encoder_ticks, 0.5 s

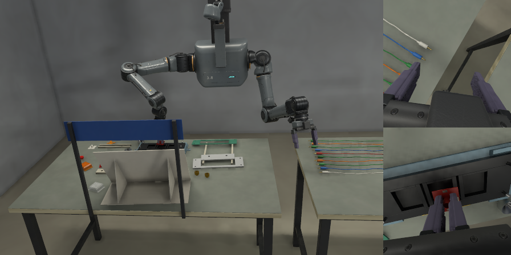R joints 94 68 -122 122 -73 -12 -38, 316 -376 62, -11 -10 -99, 0 -99 10, 13. L joints 19 6 21 104 -6 -99 4, 553 435 150, 39 15 -91, 34 -94 0, 94. Torso joints 431. Base. Camera 2129 103 958, -90 -14 -40, -12 99 -7
3121,2823,659,3431,1212,1914,1617,13,2260,2111,2287,3236,1981,921,2091,94,431,0,0,2048

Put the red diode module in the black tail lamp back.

3112,2817,657,3423,1222,1907,1614,7,2261,2112,2287,3236,1981,921,2091,94,431,0,0,2048
